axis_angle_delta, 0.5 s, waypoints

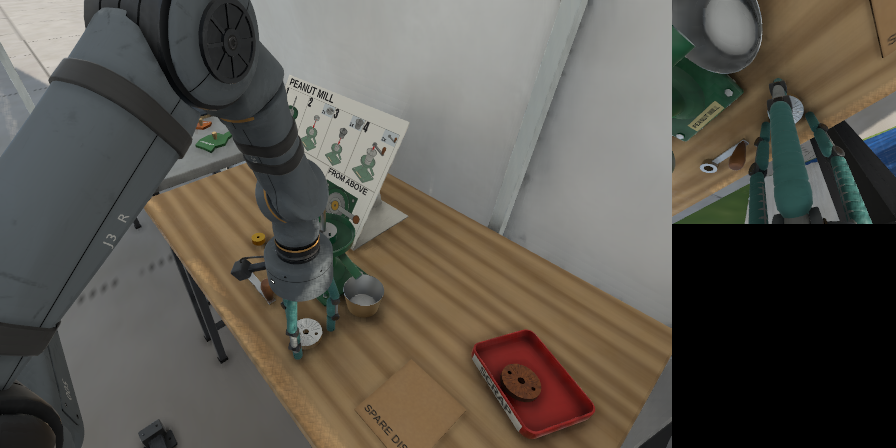R 458 0 14, 0 0 -100, 8 -100 0, 74. Base. Camera 252 -338 573, 49 60 -63, 77 -64 -1

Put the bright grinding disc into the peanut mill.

position: 0.0 0.0 0.0; rotation: -0.02 -0.39 -0.92 0.4; gripper: 4.8
base: 0.0 0.0 0.0
